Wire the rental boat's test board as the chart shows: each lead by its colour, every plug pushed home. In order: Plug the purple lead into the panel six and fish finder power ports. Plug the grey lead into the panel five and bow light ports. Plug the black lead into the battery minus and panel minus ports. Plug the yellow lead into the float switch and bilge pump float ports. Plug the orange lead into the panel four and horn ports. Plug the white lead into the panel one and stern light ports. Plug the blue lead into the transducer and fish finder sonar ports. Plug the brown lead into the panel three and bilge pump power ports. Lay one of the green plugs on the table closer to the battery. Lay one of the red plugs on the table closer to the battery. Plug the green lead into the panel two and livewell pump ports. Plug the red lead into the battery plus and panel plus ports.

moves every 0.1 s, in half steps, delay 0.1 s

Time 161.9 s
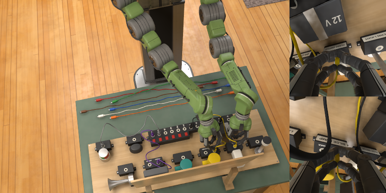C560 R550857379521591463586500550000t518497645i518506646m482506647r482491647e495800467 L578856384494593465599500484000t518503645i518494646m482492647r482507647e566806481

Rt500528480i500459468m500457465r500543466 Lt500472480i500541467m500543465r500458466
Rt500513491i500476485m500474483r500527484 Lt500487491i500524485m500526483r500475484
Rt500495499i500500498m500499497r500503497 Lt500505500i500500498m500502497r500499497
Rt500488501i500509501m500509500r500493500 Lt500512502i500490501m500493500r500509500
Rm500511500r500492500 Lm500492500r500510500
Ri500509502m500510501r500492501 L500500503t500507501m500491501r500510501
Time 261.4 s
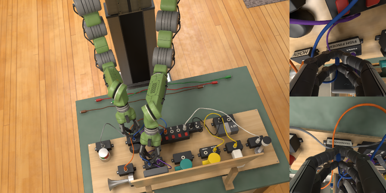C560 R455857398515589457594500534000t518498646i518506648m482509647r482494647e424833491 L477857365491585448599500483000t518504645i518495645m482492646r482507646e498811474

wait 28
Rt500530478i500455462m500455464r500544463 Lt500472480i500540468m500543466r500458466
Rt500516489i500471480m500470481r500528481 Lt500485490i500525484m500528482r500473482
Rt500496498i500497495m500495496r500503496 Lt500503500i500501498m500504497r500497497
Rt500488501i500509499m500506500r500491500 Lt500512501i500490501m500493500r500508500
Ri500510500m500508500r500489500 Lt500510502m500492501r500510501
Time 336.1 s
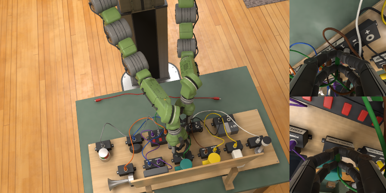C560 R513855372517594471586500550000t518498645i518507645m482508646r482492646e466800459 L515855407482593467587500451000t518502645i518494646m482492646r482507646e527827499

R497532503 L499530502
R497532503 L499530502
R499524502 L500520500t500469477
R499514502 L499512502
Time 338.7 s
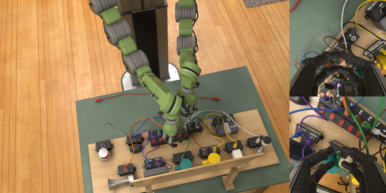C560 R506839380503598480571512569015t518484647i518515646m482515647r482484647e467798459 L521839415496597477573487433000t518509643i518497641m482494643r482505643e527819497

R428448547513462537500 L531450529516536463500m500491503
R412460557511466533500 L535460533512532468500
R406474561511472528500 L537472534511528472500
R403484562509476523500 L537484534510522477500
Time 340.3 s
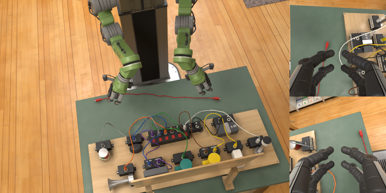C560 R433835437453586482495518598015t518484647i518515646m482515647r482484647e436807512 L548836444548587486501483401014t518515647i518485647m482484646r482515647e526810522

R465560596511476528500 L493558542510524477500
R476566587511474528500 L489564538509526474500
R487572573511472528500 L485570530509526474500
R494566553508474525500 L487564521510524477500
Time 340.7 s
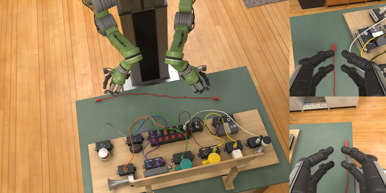C560 R426848456441578477473508596015t518484647i518515646m482515647r482484647e426813533 L547848452561577482481492402014t518515647i518485647m482484646r482515647e527817534

R498552530507480519500 L491552511507520480500
R501534511505486512500 L493534505503514487500
R502516504
hold
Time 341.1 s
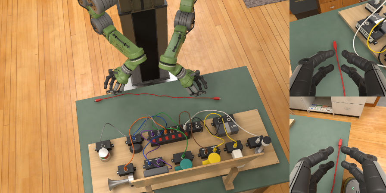C560 R426858461435571471460500592015t518484647i518515646m482515647r482484647e419816540 L545858453567570477468499405014t518515647i518485647m482484646r482515647e528822540

L502500501
hold
hold
hold
R501500498
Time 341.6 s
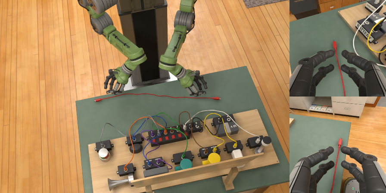C560 R426858461436571472460500592015t518484647i518515646m482515647r482484647e419816540 L545858453567570477468499405014t518515647i518485647m482484646r482515647e528822540

Re506542492
Re505542494
Re504534495
Re504530495
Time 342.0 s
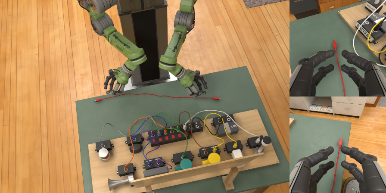C560 R426858461435571472460500592015t518484647i518515646m482515647r482484647e419818539 L545858453567570477468499405014t518515647i518485647m482484646r482515647e528822540

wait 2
R480510493497506510500e505516497 L524508497499494492500e500498500
R458520488493510520500 L547520491497490482500
R452526485494512526500 L557528488495488475500
R455528485492514528500 L553530487493486471500
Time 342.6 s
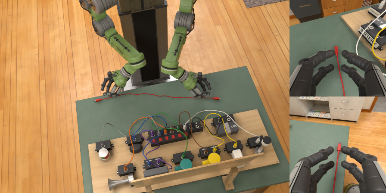C560 R420861459428564473464499593015t518484647i518515646m482515647r482484647e420821539 L552861452574564479473501404014t518515647i518485647m482484646r482515647e528822539

R462532489491516529500 L542534491492484469500
R472532492489514528500 L532532493493486471500
R483526496492512522500 L520526496494490476500
R491518498494508516500 L508520499496492483500
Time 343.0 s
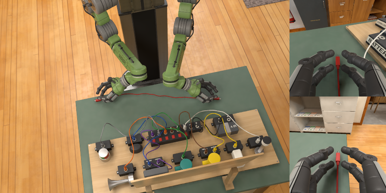C560 R412867457414546479475499597015t518484647i518515646m482515647r482484647e424825534 L561867450588546486484501401014t518515647i518485647m482484646r482515647e526826533

R499514502 L503514503497496492500
R500510503497500503500 L500508503
L500504503
R500500503500500500500 L500502503500500500500
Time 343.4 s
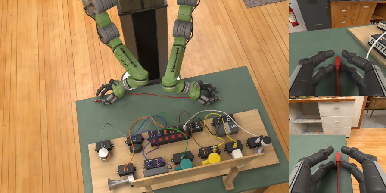C560 R411870457411540480478500598015t518484647i518515646m482515647r482484647e426827532 L562870450590541487486500401014t518515647i518485647m482484646r482515647e525828531

hold
Rt500503500i500498500m500497500r500503500 Lt500496500i500503500m500502500r500497500
Rt500505500i500496500m500495500r500506500 Lt500494500i500505500m500504500r500495500
Rt500505500m500495500 Li500505500
Rt500506500i500495500m500495500r500506500 Lt500494500i500505500m500505500r500494500
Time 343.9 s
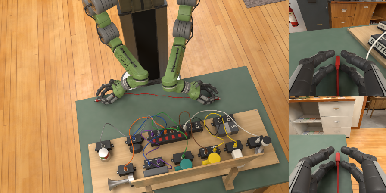C560 R411870457411540480478500598011t518487647i518514646m482513647r482486647e426827532 L562870450591540487486500401009t518512647i518487647m482486646r482515647e525828531

Rt500505500i500495500m500495500r500506500 Lt500494500i500505500m500505500r500494500
Rt500505500m500497500r500503500 Li500505500r500494499
Rt500504500i500495500m500500499r500501499 Li500505500m500505500r500493499
Rt500501499i500499499m500496498r500505498 Lt500495498i500506498m500506498r500492497
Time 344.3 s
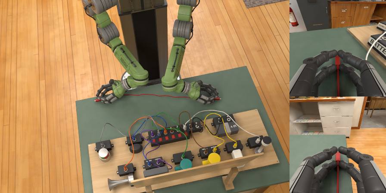C560 R411870457411540480478500598000t518493647i518509647m482510648r482490648e426827532 L561869450591540487486500401000t518506647i518492647m482490647r482511648e525828531

Rt500509495i500487493m500484492r500517492 Li500505497m500505498
R503492503t500513492i500481489m500478489r500523488 L499496504t500496498i500505497
R506482502501498498500t500523486i500468480m500465478r500536477 L496484505502500501500t500490496i500513494m500512495r500485494
R509464502504494493500t500532477i500457465m500453462r500547461 L492464503503506508500t500490495i500514494m500514494r500484493
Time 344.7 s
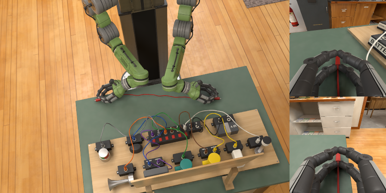C560 R412869457411541480478500598000t518496646i518506645m482509646r482492647e426827532 L561869450590541487486500401000t518505647i518493647m482491647r482510647e525828531

R512450505505488485500 L489450504504514517500t500489495i500515493m500515493r500484493
R512444508506484481500 L486444504504518520500t500489494i500516492m500516492r500483492
R510444506506482481500 L488444505504516520500t500488494i500518491m500517491r500482491
R510452503504484483500e485488524 L490450502503514518500i500519490m500518491r500481490
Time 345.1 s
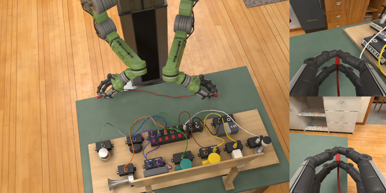C560 R414859457418551473468499595000t518497645i518506645m482508646r482493647e422823536 L558859451583552480476501403000t518504646i518493647m482492647r482509647e527825537

R509462502505488485500 L493462499504512514500t500487493i500520489m500519490r500479489
R504480501 L497480500502508507500t500486493i500521489m500520490r500479489
Lt500485492i500522488m500521489r500478488
Lt500484491i500523487m500522488r500477487
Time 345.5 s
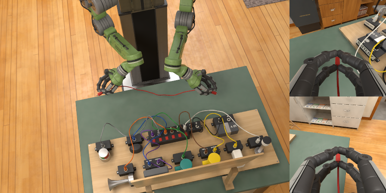C560 R416852458425559469461499592000t518497645i518506645m482508646r482493647e420820541 L557853451577559475469500405000t518504646i518493646m482492646r482508647e528822541

Lt500483491i500525487m500524488r500476487
L499500502t500483490i500526485m500525486r500475485
Lt500482490i500527485m500526486r500473485
Lt500481489i500528483m500527484r500472484
L500502503t500480489i500529483m500528484r500471483
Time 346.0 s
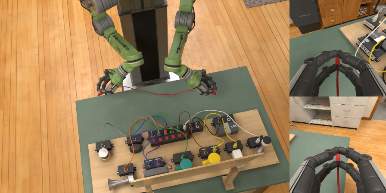C560 R416853458425558469462499592000t518497645i518506645m482508646r482493647e420820540 L557853451577559475469500405000t518503646i518493646m482492646r482508646e528822541

Lt500480488i500530482m500529483r500470482
Lt500479487i500531480m500530481r500469480
L500498500t500478487i500532480m500531481r500468480
Lt500477486i500533479m500532480r500467479
R505494494500500497500 L503494503499498502500t500477485i500534477m500533478r500466477
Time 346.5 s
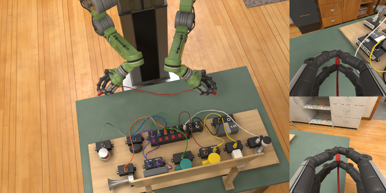C560 R416853458425558469462499592000t518497645i518506645m482508646r482493647e420820540 L557853451577559475469500405000t518503646i518493646m482492646r482508647e528822541

R515482486498504496500e514508480 L509484502499494504500t500476484i500535476m500534477r500465476e500496500
R528470474497508492500 L517470501496492507500i500536475m500535476r500464475e499494492
R541460459496510489500 L524458500494488510500t500475483i500537474m500536475r500463474
R551450446495512488500 L531452495491484513500t500474483i500538473m500537474r500462473
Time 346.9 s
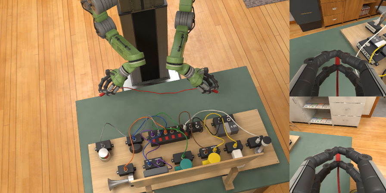C560 R420848453426561471465503594000t518497645i518506645m482508646r482493647e423821536 L559848451576561477473497404000t518503646i518493646m482492646r482508647e528822540

R559446440493514484500 L536448491490482515500t500474482i500539472m500538473r500461472
R566446435493516481500 L542446488489480517500t500473482i500540471m500539472r500461471
R567450434493518481500 L543448484489478517500t500472481i500540470m500540471r500460470
R568452432491518479500 L544452477487478518500t500472480i500541469m500540470r500459469
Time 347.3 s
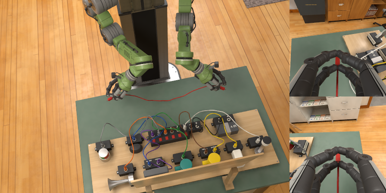C560 R434837440431568477477510597000t518497645i518506645m482508646r482493647e434816519 L568838449571568482488487402000t518503646i518493646m482492646r482508647e528819535

R570456434490518478500 L545456472487478518500t500471479i500542467m500541468r500458467
R571462435490520475500 L544462467487476518500i500543466m500542467r500457466
R573466433490520475500 L545466462486474520500t500470478i500544465m500543466r500457465
R576470433490520475500 L546472458485474521500t500469477i500544464m500543465r500456464
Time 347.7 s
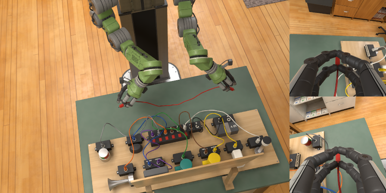C560 R449829425439577482495519598000t518497645i518506645m482508646r482493647e446805501 L577829442563576487508477403000t518502646i518493646m482492646r482508647e530814522

R577476434489522472500 L546476452483474523500i500545463m500544464r500455463
R580482437488524471500 L545480447482472524500t500468476i500546462m500545463r500454462
R582486438486524470500e540468434 L542484444482470527500
R585490444486526470500 L540488444482468527500
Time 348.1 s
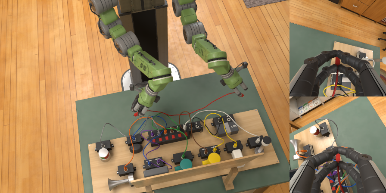C560 R467825411452586486516525595000t518497645i518506645m482508646r482493647e456794484 L587825431551585490533470410000t518502646i518493646m482492646r482508647e537807506

R587496448486528467500 L535492443479468527500
R590498453486528464500e532484454 L530496447478466529500
R592500460484530463500 L523500451477464530500
R596502471483532462500 L512500458476462532500
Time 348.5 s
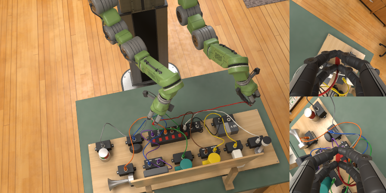C560 R486824399469594486542526587000t518497645i518506645m482508646r482493647e465788471 L595825418535593489561469427000t518502646i518493646m482492646r482507647e546800492

R593506480483532462500e524520481 L501502464476462532500e521494481
R590508490483532462500 L492504472476462532500
R586508497484534460500 L486506480476460535500
R580508505483534459500 L478506486476460535500
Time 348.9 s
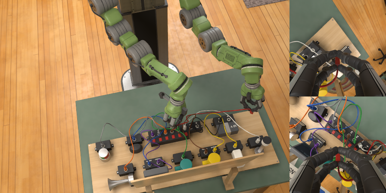C560 R507825395491598480568521570000t518497645i518506645m482508646r482493647e471790467 L595826410516597480585476453000t518502646i518493646m482492646r482507647e554797487

R575510511484532460500 L470508492477462533500
R567512517484532463500 L463508497478464531500
R555510518486530467500 L463506500481466528500
R543510518490522475500 L465506504485474521500
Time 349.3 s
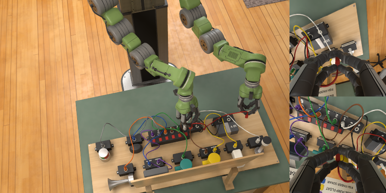C560 R524826396510595469587507550000t518497645i518506645m482508646r482493647e474799470 L588827408501594467598493483000t518502646i518493646m482492646r482507647e556803489

R535508517495510485500 L468504504491486511500
R524506512497504492500 L476502503498496506500
L487500502
hold
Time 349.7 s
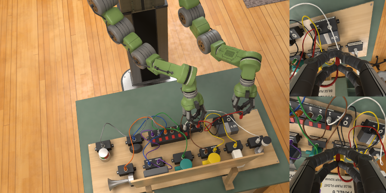C560 R531828399517592465591500542000t518497645i518506645m482508646r482493647e475804473 L583828408496592461600501492000t518502646i518493646m482492646r482507647e554808492

hold
R497498503
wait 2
R496498505 L496496502
hold
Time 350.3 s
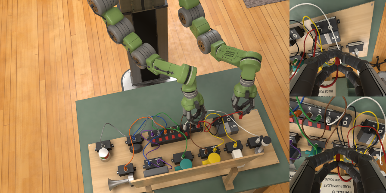C560 R531828399517592465590500543000t518497645i518506645m482508646r482493647e475804474 L583829408496592462600501492000t518502646i518493646m482492646r482507647e554808492

R495496503 L499496502
R496496502 L499496502
hold
R499498504 L496498505
R501498514500508500500 L490498512500498500500
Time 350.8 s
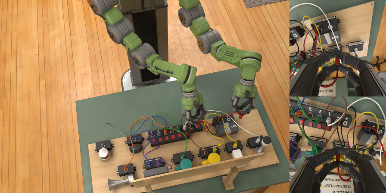C560 R531828399517592465590500543000t518497645i518506645m482508646r482493647e475805474 L583828408496592462600501492000t518502646i518493646m482492646r482507647e554808492

R505500525502516501500 L485500521501498498500
R508504533503524500500 L481502528503496500500
R512510539503530500500 L478508531506496500500
R511516536504534501500 L478514529506496500500
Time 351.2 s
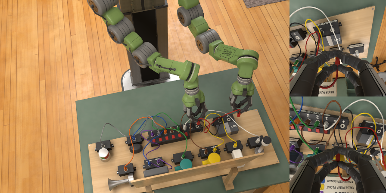C560 R532828403513592464595500533000t518497645i518506645m482508646r482493647e476805476 L580829412497593462600500494000t518502646i518493646m482492646r482507647e552810495

R512524532504534501500 L479520524506496500500
R512530526503534500500 L483526520506494500500
R509534521503536500500 L486530517506494500500
R508532515504534501500 L488532514506496500500
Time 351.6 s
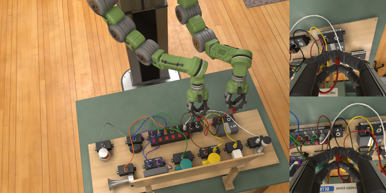C560 R535834410503593464600500507000t518497645i518506645m482508646r482493647e480806480 L576833417499594466600500498000t518502646i518493646m482492646r482507647e548813499

R505532510504530501500 L492532509506496500500
R503534508503520500500 L495534506
R500532506500512500500 L496530505
R497518503 L496518505
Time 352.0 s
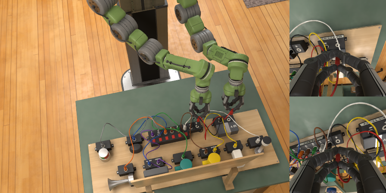C560 R536842412495594467599500486000t518497645i518506645m482508646r482493647e483806480 L575841419500595469600500500000t518502646i518493646m482492646r482507647e547817501

R497504503
hold
hold
hold
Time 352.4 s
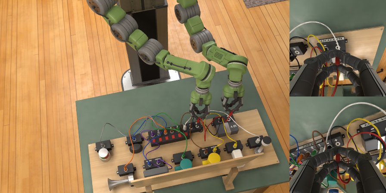C560 R536844412494594467599500483000t518497645i518506645m482508646r482493647e483806481 L575843419500595469600500500000t518502646i518493646m482492646r482507647e546818502

hold
R497498500
hold
R497498500
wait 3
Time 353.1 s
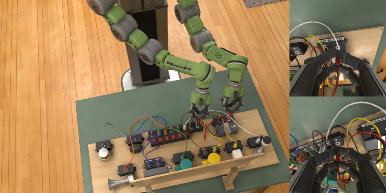C560 R536844412494594467599500483000t518497645i518506645m482508646r482493647e483806481 L575843419500595469600500500000t518502646i518493646m482492646r482507647e546818502

R497522503 L490522499501498498500
R496544505501502498500 L484544497
R496544505 L488546498
R497530503 L494534500
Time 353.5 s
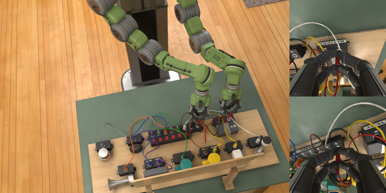C560 R536850412494594468598500483000t518497645i518506645m482508646r482493647e482808481 L573850419501595470600500501000t518502646i518493646m482492646r482507647e545820502

R499522502 L502520504
R497518503 L506506505
R497516503 L506498505
R497522503 L505498504
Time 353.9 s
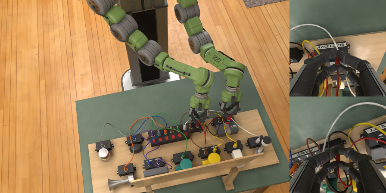C560 R536855412494594467598500482000t518497645i518506645m482508646r482493647e482810482 L574853419501595470600500501000t518502646i518493646m482492646r482507647e545823504

R497526503
R496530502 L501502498
R496528502 L501506498
L501512498
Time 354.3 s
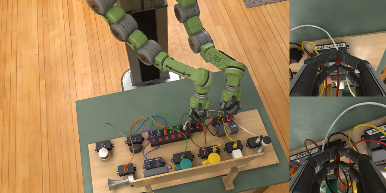C560 R536857412494594466598499482000t518497645i518506645m482508646r482492647e482810482 L575854419501595470600500501000t518502646i518493646m482492646r482507647e545823503

R496512502 L498516499
R496504502 L497522500
R496502502 L499526502
L499530502
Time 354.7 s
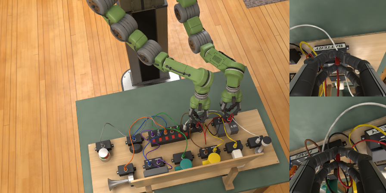C560 R536856412494594467598500483000t518497645i518506645m482508646r482493647e482810482 L575855419501595469600499501000t518502646i518493646m482492646r482507647e545823504

L497526503
hold
R499502502 L499512502
L499504502
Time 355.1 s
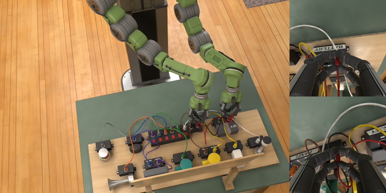C560 R536856412495594467598500483000t518497645i518506645m482508646r482493647e482810482 L575856419501595468600499501000t518502646i518493646m482492646r482507647e545824505

L499502502504500501500
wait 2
Rt500530478i500459467 Lt500469476i500545462m500545463r500455462
Rt500521485i500468477m500464474r500536474 Lt500478484i500536474m500535474r500464474
Rt500503496i500490494m500487492r500513492 Lt500497496i500512492m500513492r500487492
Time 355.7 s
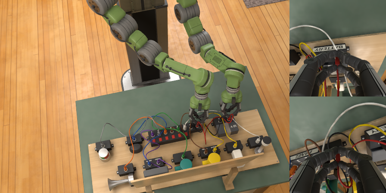C560 R536856412494594467598500482000t518497645i518506645m482508646r482493647e482810482 L575856419501595469600500501000t518502645i518493646m482492646r482507647e545824504

Rt500490501i500508501m500505499r500494499 Lt500511501i500494500m500495500r500506500
Rt500489502i500510502m500508500r500491500 Lt500512501i500490501m500492500r500509500
Rm500509501r500490501 Lm500491501r500510501
Li500494501m500492501
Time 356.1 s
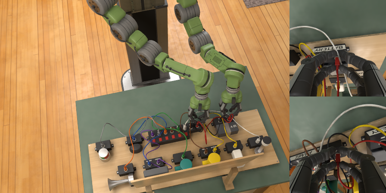C560 R536857412494594468598500483009t518487646i518512646m482513646r482488646e482810482 L575857419500595470600500501009t518513646i518488646m482487646r482513646e545824504

Rm500502501r500498501 Lm500498500r500502500
R497496503 L497494503m500501500r500499500
R498488512m500499500r500501500 L498488512
R500478521498498499500 L497478521
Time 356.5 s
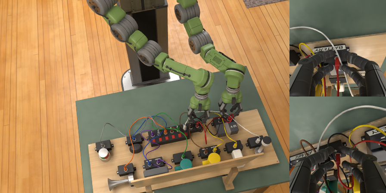C560 R536857413494594468598500483015t518484647i518515646m482516647r482484647e481811482 L575856419500595470600500501015t518516646i518485647m482484646r482516646e545824504

R502462528496496499500 L497464529496498499500
R500450531492492501500t500498500i500503500m500502500r500498500 L497450531490496499500t500503500i500496500m500497500r500503500
R498438533483484501500t500496500i500504500m500503500r500497500 L494440535483492499500
R490434531479476500500t500498500i500503500m500502500r500498500 L491434532477488496500i500497500
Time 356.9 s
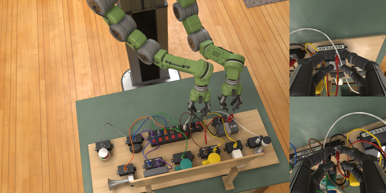C560 R537848418497593463599499488017t518483647i518516646m482517647r482483647e481813486 L575848425502594465600500503018t518517646i518483647m482483646r482517647e544824508

R462434526479476500500t500494500i500507500m500506500r500493500 L481434528476488498500t500507500i500493500m500493500r500507500
R432438518480480502500t500498500i500503500m500502500r500497500 L468438522480490499500t500503500i500497500m500497500r500503500
R410452510483484501500t500493500i500507500m500507500r500493500 L457450516484492500500t500507500i500493500m500492500r500508500
R400466504489488501500t500498500i500502500m500502500r500498500 L453466512488494498500t500502500i500497500m500497500r500503500
